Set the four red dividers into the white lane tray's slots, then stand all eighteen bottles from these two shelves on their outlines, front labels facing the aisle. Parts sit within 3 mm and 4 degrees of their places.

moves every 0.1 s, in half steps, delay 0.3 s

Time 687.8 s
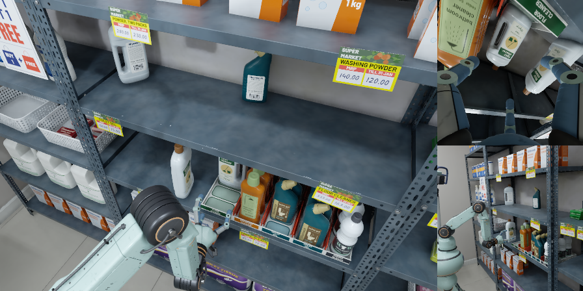C543 R488730416522500597403499522115t500434647i557533647m443533646e464644352

hold
B500503500
B500509500
B500515500
R496500502 B500520500
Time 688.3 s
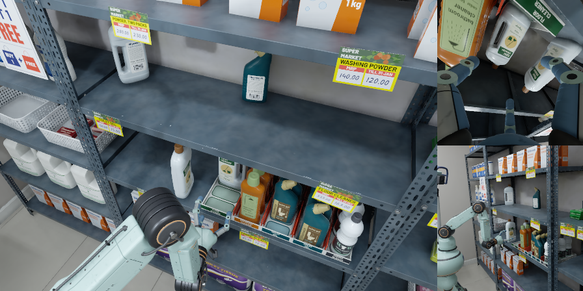C543 R488730415521499598402500521115t500434647i557533647m443533646e465644352

B500524500
B500528500
B500531500
B500534500
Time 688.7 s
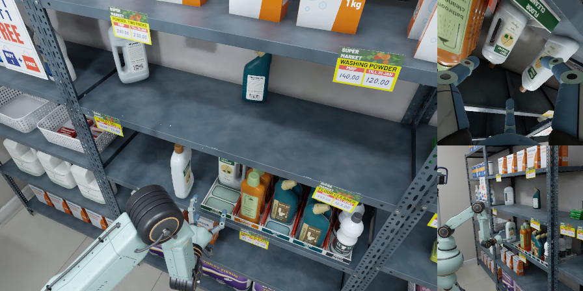C543 R484730417521499598402500521115t500434647i557533647m443533646e459644354

B500536500
B500536500
B500534500
B500531500
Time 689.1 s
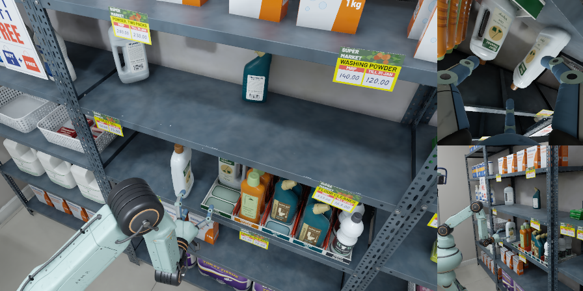C543 R471730423521499598402500521115t500434647i557533647m443533646e447644360

B500528500
B499525500
B499521500
B500516500
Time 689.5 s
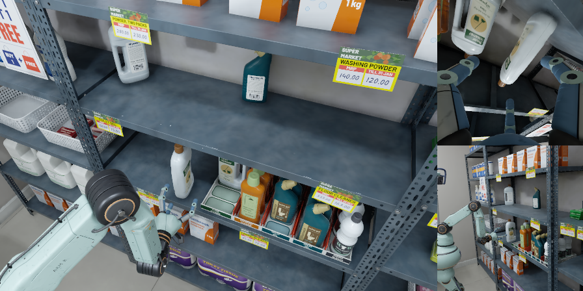C543 R458730428522499598402500522115t500434647i557533647m443533646e433644366

B500510500
hold
hold
hold
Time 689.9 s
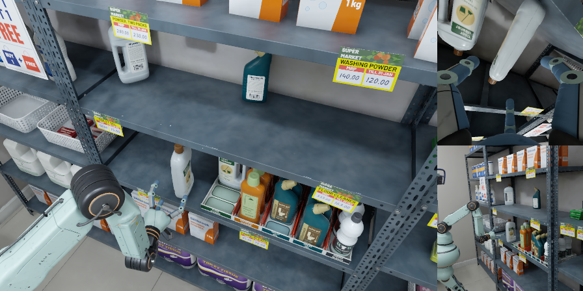C543 R448730433522499598402500522115t500434647i557533647m443533646e424644370

hold
hold
hold
hold
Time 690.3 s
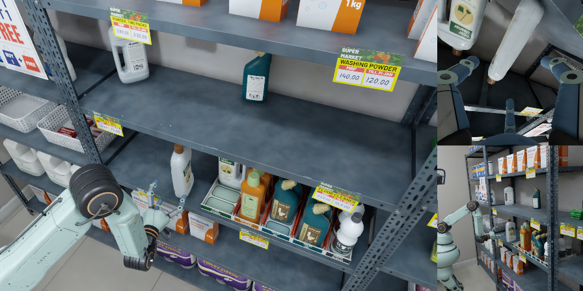C543 R447730433522499598402500522115t500434647i557533647m443533646e424644370

R505500513
R507500525
R504500519
hold
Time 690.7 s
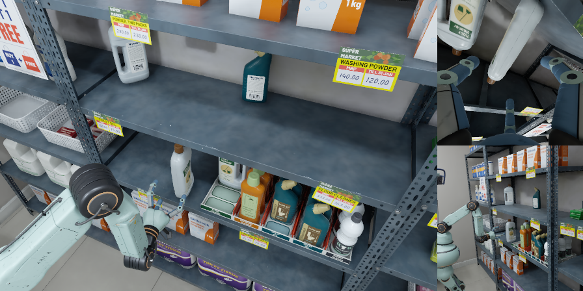C543 R447730433522499598402500522115t500434647i557533647m443533646e424644370

hold
R500500500
hold
hold
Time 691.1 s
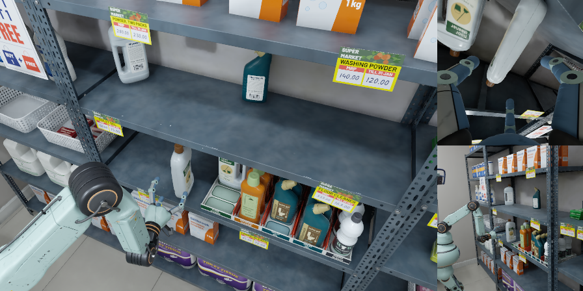C543 R448730437521499598402500521115t500434647i557533647m443533646e423645372

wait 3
R504500519500502500500
R508502537500504500500
R508502551500506500500
R512502558498506500500
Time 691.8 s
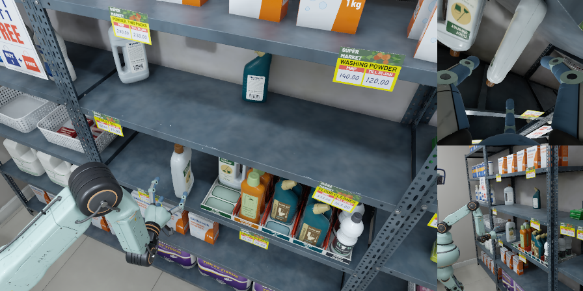C543 R448730436522499598402500522115t500434647i557533647m443533646e423645372

R512502556498504500500
R512500552500504500500
R513500548
R511500545
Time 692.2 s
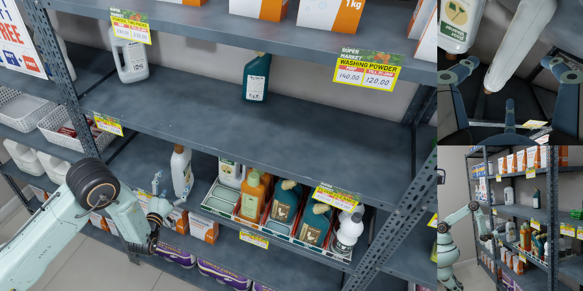C543 R451730447525500597403500525115t500434647i557533647m443533646e419646377

R511500543
R512498542
R510500537
R509500531
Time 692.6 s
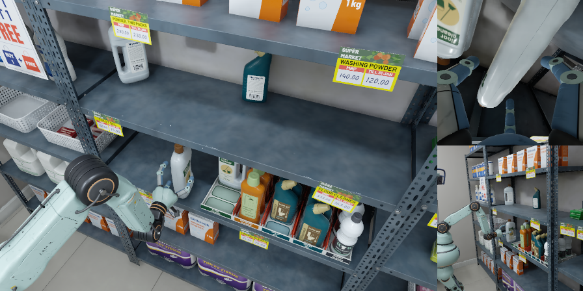C543 R453730458527500596404500527115t500434647i557533647m443533646e416648382

R506500517
R502500504
hold
R500500500
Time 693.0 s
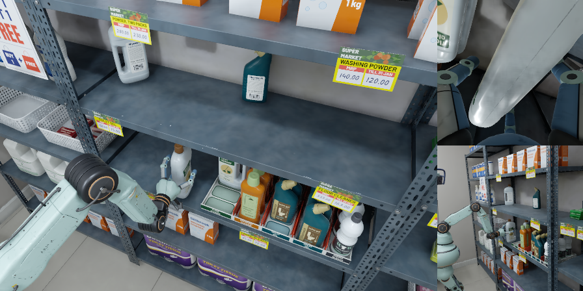C543 R456730466527500596404500527115t500434647i557533647m443533646e415650384

Rt500514500i492495500m508495500
Rt500531500i484491500m518490500
Rt500529500i484491500
Rt500524500i489494500
Rt500526496i494497500m507495500
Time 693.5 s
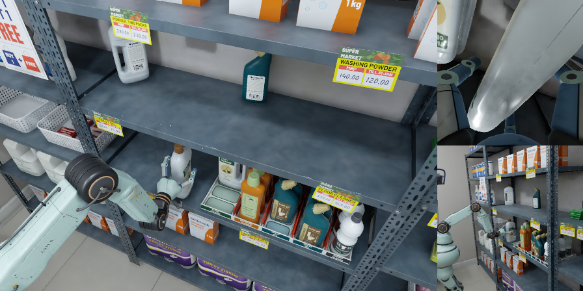C543 R456730467527500596404500527105t500441647i553531647m447531646e415650385

Rt500529492i492494499m510490500
Rt500531490i489490498m513485499
Rt500532489i487485497m512479498
Rt500531488i486480497m512475497
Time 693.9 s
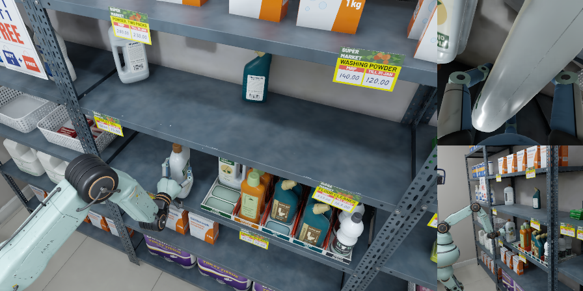C543 R456730467527500596404500527078t500461649i542527647m458529647e415650385

Rt500531488i487477496
hold
hold
R500498502
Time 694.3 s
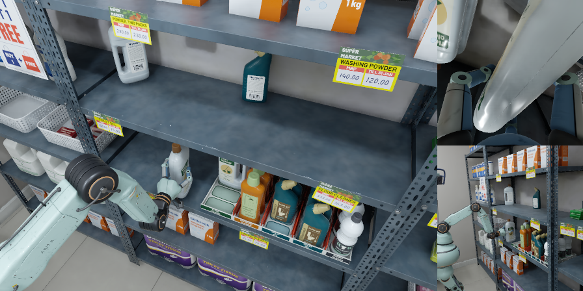C543 R456730466527500596404500527076t500464648i541528647m458529647e415650385

R500496502
R500492502
R500486502
R500480502
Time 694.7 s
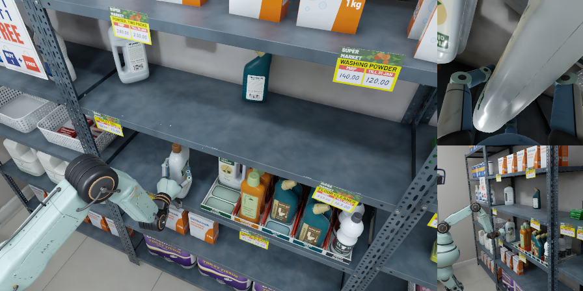C543 R456730466527500596404500527076t500464648i541528647m458529647e415650385

R500476500
hold
R500488498
hold
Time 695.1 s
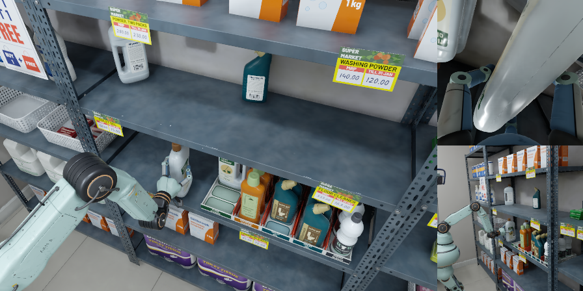C543 R456728467527500596404500527075t500463648i542527647m459529647e414649384

hold
hold
hold
hold
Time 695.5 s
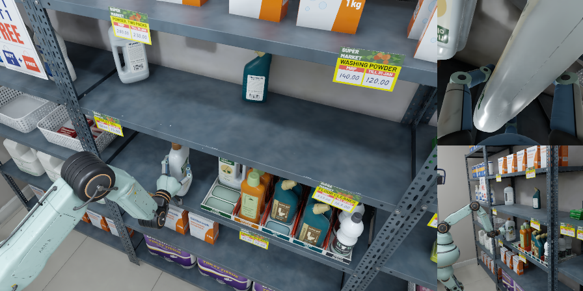C543 R456727467527500596404500527075t500463648i542527647m459529647e414647383

R500496498
hold
hold
hold
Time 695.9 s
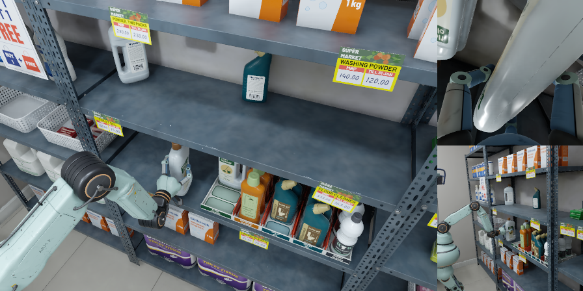C543 R456727467527500596404500527075t500463648i542527647m459529647e414647383

R498494498500506500500
R498494500500514500500
R498494502500524500500
R496494502500530500500
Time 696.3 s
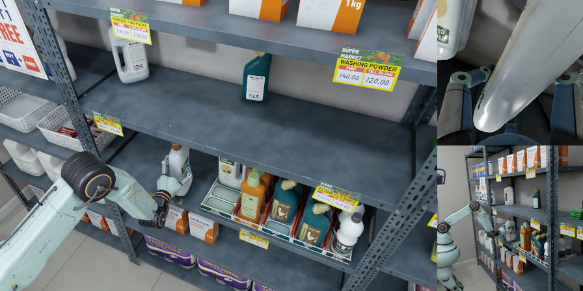C543 R456727467527500596404500527075t500463648i542527647m459529647e414647383

R496494502500532498500
R498494502500534498500
R498496502500534500500
R498494504500534500500
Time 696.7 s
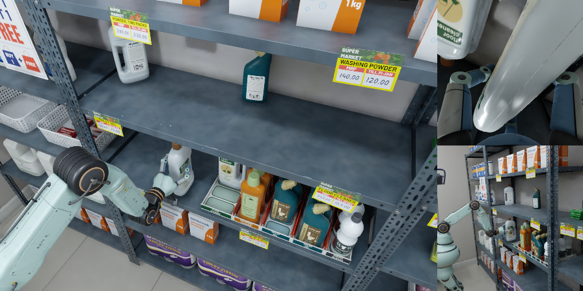C543 R457726467545500589411500545075t500463648i542527647m459529647e409646387

R498494504500536500500
R498496504500536500500
R498498504500534498500
R498498504500534498500
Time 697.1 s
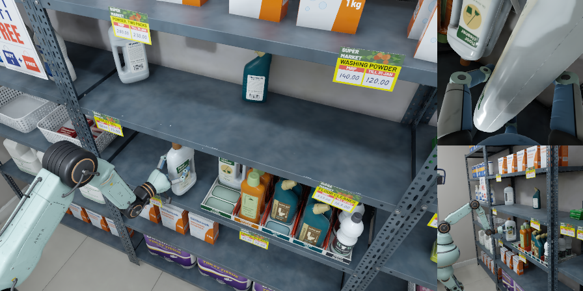C543 R457726467566499575425500566075t500463648i542527647m459529647e400646393

R498500504500532500500
R498502504500528500500
R498508502500520500500
R498514500500514500500
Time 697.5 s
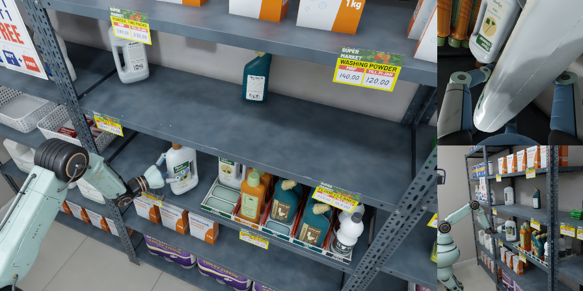C543 R458726468582499558442500582075t500463648i542527647m459529647e392648399

R500516500
R500516500
R500510498
hold
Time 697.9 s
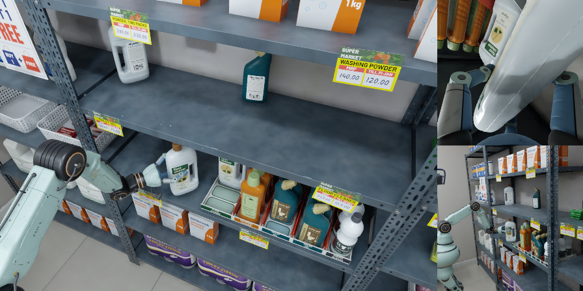C543 R458729468590499543457499590075t500463648i542527647m459529647e388653403

R500508502
hold
hold
hold
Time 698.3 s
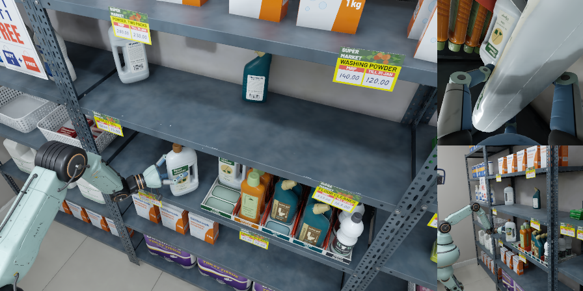C543 R458730468590498543457499590075t500463648i541527647m457528647e388655404

hold
Rt500489499i515508500m488507500
Rt500473498i514508500
Rt500471498i520511498m486509499
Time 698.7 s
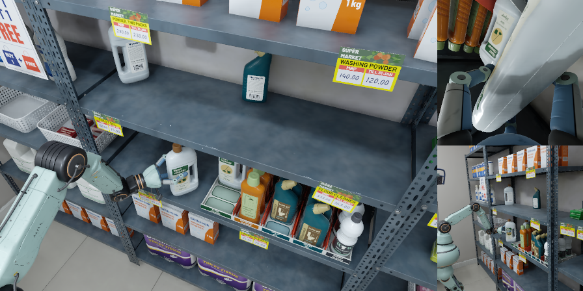C543 R458730468590498543457499590075t500462648i540527647m457528647e388655404

R500506500t500475497i515508498m488506499
Rt500500499i508503500m492503500
Rt500511500i504500501m494501500
Rt500514501i503500501m494502500
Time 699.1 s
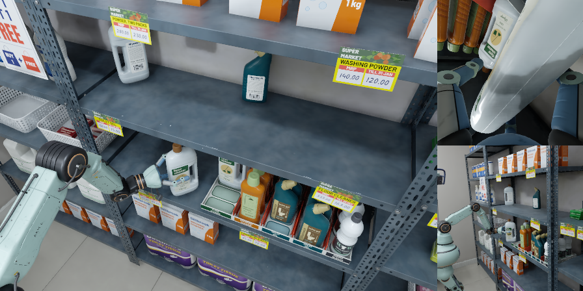C543 R458731468590499543457499590113t500437647i556535646m445535647e388655404

Ri504501501m494502500
Rt500504500i505502500m494502499
Rt500503500i505502500m494503499
Ri506503499m494503499
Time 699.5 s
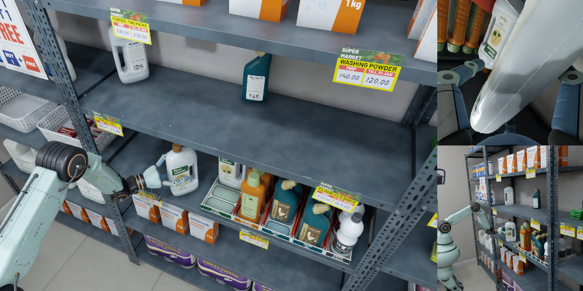C543 R458731468590499543457499590119t500445646i563537647m436538647e388655404

Ri505503499m495503499
Rt500501500
hold
Rt500501500
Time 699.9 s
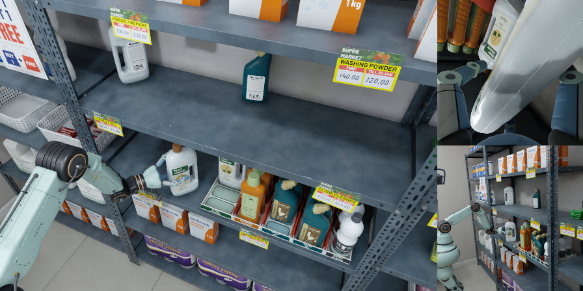C543 R458731468590499543457499590127t500448647i569540647m429541646e388655404

hold
Rt500502499
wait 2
R480500496
R459500489
R450500482
R446500476
R443500472500498500500
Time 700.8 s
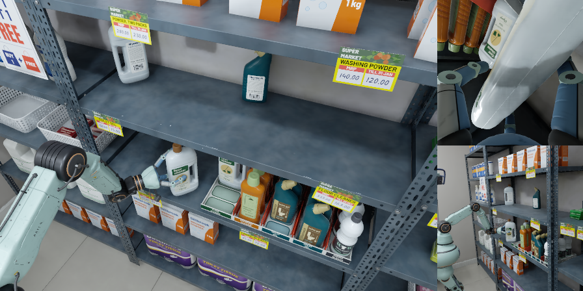C543 R455731467590499543457499590129t500451646i573542646m427542646e387655404

R443500468500494500500
R461500468500486500500
R483498470500478500500
R501498470500470500500
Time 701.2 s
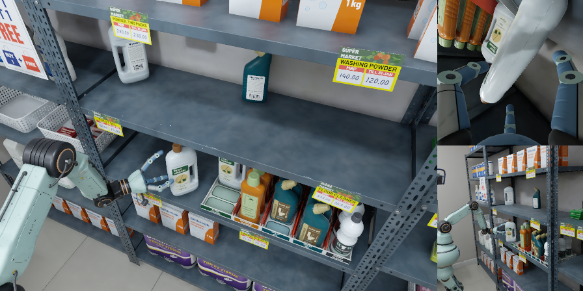C543 R442732462589499545455499589129t500451646i573542646m427542646e380652405

R509498471500466500500
R513498473500464500500
R517498476500462500500
R519496476502462498500
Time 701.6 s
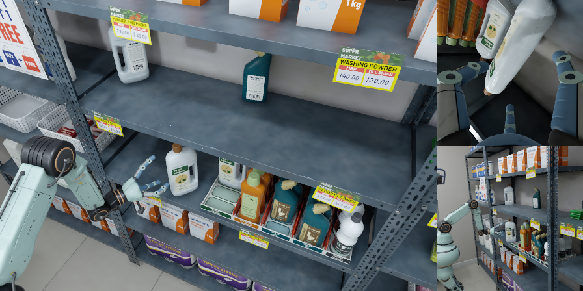C543 R439731455580499561439499580129t500451646i573542646m427542646e382647402

R521496474502462498500
R523498474500462500500
R523498474500462500500
R521498476500462500500
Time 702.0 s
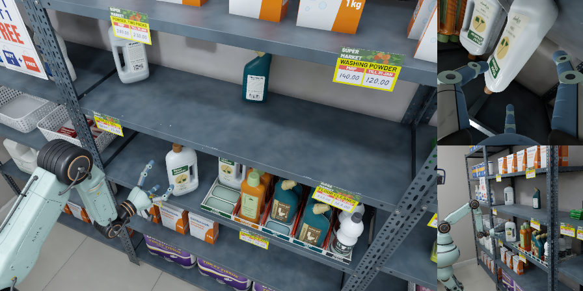C543 R441731450560499580420499560129t500451646i573542646m427542646e397646395

R523498476500462500500
R523496476500462498500
R523496476500462498500
R522498478500462500500
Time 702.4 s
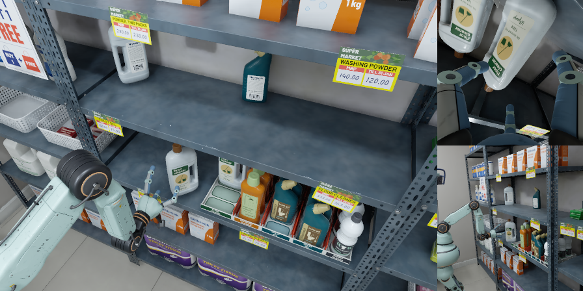C543 R445730445535499594406499535129t500451646i573542646m427542646e412645383

R522498478498462500500
R520498480498462498500
R520496482500462498500
R521496488500462500500
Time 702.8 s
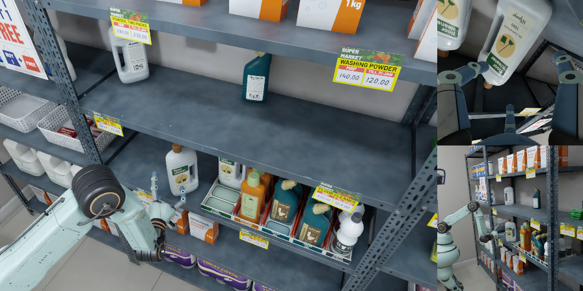C543 R448730440511499599401499511129t500451646i573542646m427542646e424646371

R521498496500466500500
R515500510500474500500
R510500517500480500500
R504498515
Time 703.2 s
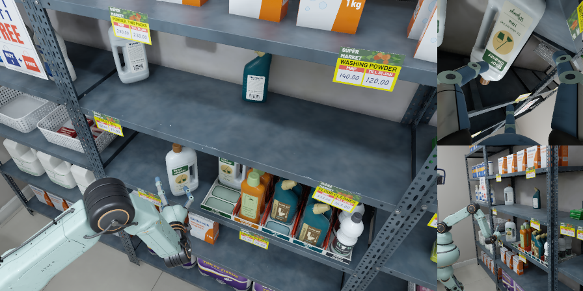C543 R452729436483499598402500483129t500451646i573542646m427542646e431650364

hold
hold
hold
Rt500479501i497498500m504498500
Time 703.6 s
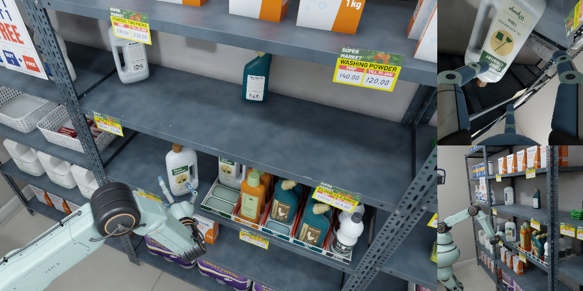C543 R454729439468500595405500468129t500451646i573542646m427542646e434655364

hold
Rt500482500i496498500m504498500
Ri495497501m506496501
Rt500498500i494496501m507496501
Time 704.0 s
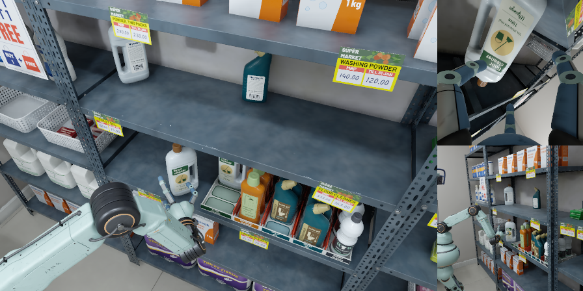C543 R454729439468500595405500468133t500441647i571541646m429541646e434655364

Ri494496500
Rm504498500
Ri498499500
hold
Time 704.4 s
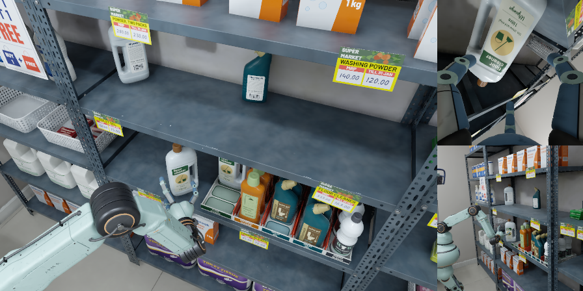C543 R454729439468500595405500468130t500429646i565537647m436537647e434655364

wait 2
R502500520500498500500
R504500541
R504498555498498500500
R501498561
R498500556
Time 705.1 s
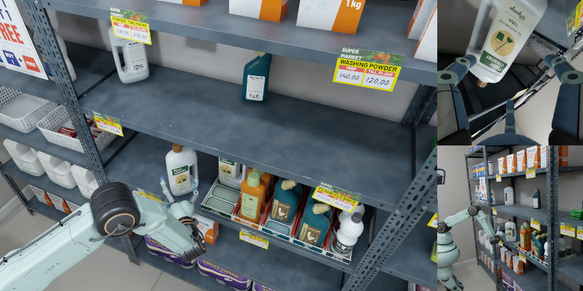C543 R455729440468500595405500468126t500429647i562536647m439535647e434655365

R493500547500500500500
R489500541
R490500535
R489500531
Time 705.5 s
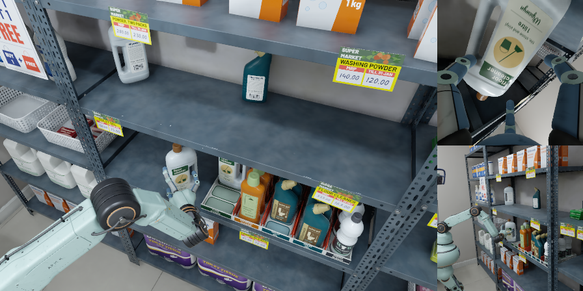C543 R455729453467500594406500467126t500429647i562536647m439535647e432658371

R491500527
R494500515t500498500
Rt500497500
Rt500495499
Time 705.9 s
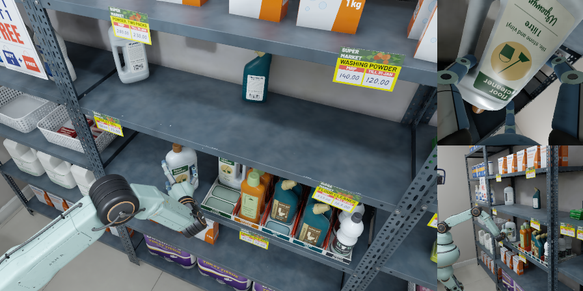C543 R453729461467500594406500467125t500430647i562536647m439535647e429659375

R502500500t500495499
Rt500496499i492495500m509495500
Rt500509500i489493501m511493501
Rt500514501i489494500m511493500
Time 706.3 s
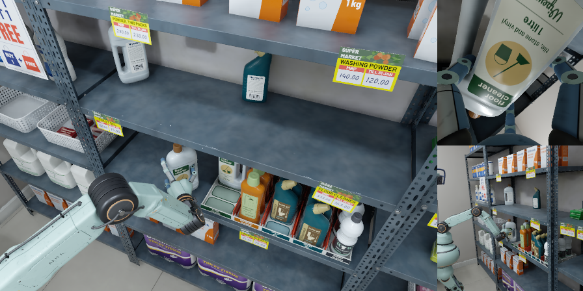C543 R452729463467501594406500467125t500430647i562536647m439535647e429660376

Ri490494500m508495500
Ri488492499m507495499
R498500500i487489500m510493499
Ri485486499m511491499
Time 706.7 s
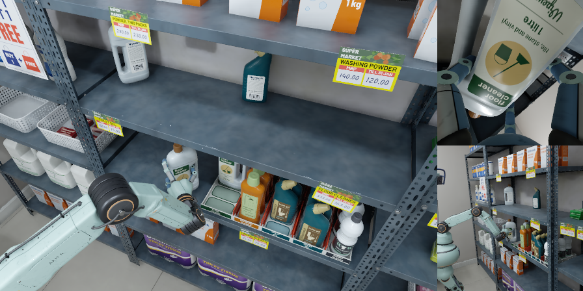C543 R452729463467501594406500467110t500434647i554532647m448530647e429660376

Ri485484499m512489499
Ri486482498m511488499
Ri488481498m510487499
hold
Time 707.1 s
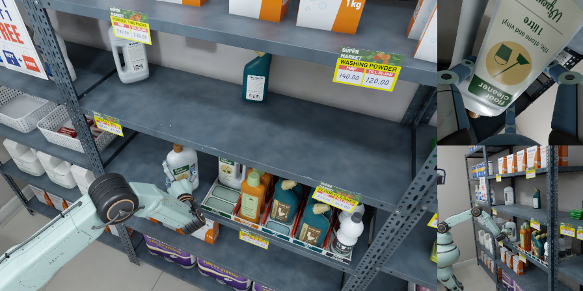C543 R452729463467501594406500467103t500434647i548530647m453529646e429660376

hold
hold
Rt500523500i503502499m495503500
Rt500524500i505503499m492505500
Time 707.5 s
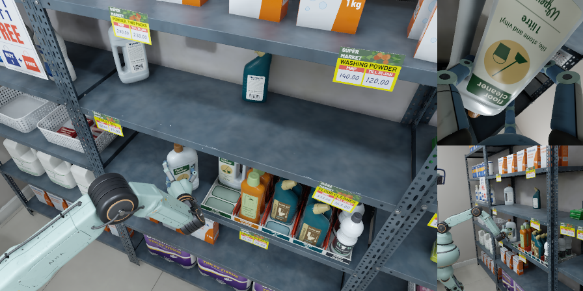C543 R452729463467501594406500467100t500430646i545526647m456526646e429660376

Ri506503499m490506500
Ri505497499m490500500
Rt500517500i503490500m493492500
Rt500517499i501483500m498484500
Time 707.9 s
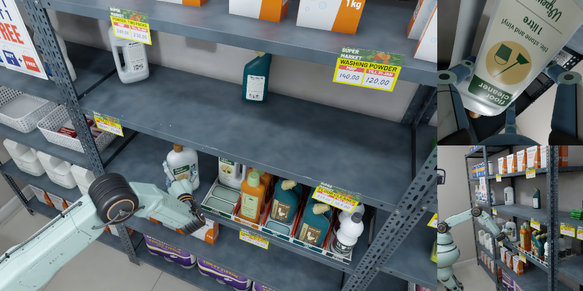C543 R452729463467500594406500467101t500436646i547531646m454531646e429660376

hold
hold
Ri498491501m500489500
Rt500521500i497488501m500491500
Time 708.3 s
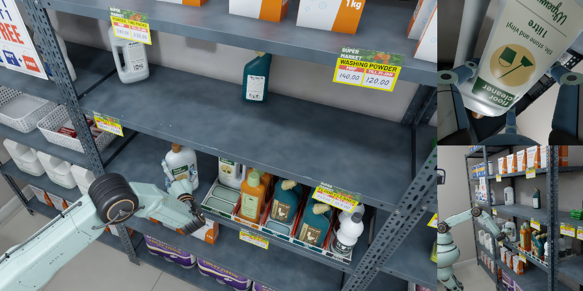C543 R452729463467500594406500467105t500440646i549533646m447533647e429660376

Ri496485501
Ri496481500
Ri495479498
R498498500
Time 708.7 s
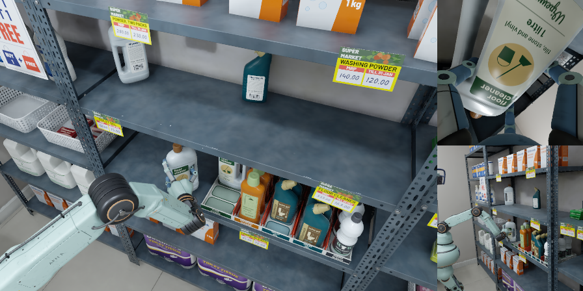C543 R452729463467500594406500467104t500437646i547531647m447530647e429660376

R498496500
R500492500
R500486500
R500482498
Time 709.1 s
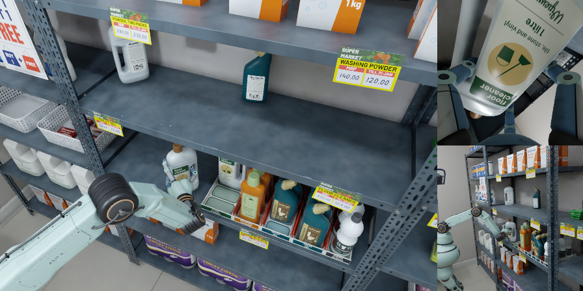C543 R452729463467501594406500467104t500436646i547529647m447529647e429660376

R500478498
R500482498
R500486500
R500492500502500496500
